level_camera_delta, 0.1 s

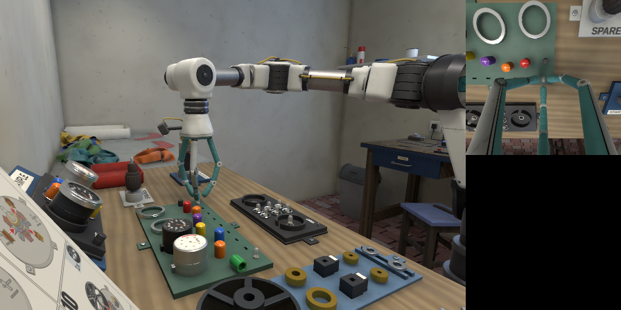R -87 239 680, 0 100 0, 4 0 100, 19, tips 0 -16 200, 14 8 199, -14 8 200. Camera 1126, 0 20 98, 100 -1 0

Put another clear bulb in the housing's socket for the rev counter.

R500511500500500501501t500500500i500500500m500500500
